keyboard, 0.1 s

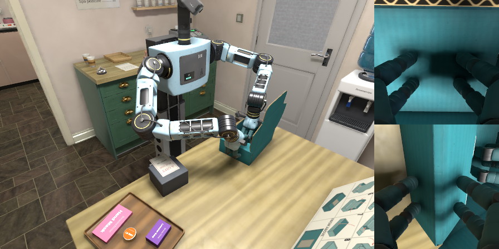R 225 598 716, 38 81 44, 53 -58 61, 43, tips 18 -29 131, 19 30 131, -19 29 131, -19 -29 131. L 310 645 846, 0 100 0, 65 0 76, 44, tips 19 30 131, 19 -30 131, -19 -30 131, -19 30 131. Base. Camera 663, -1 55 83, 100 1 0

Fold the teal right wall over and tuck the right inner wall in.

R> d1 f8 k3 j3 z3 middle 0 1 0 L> z5
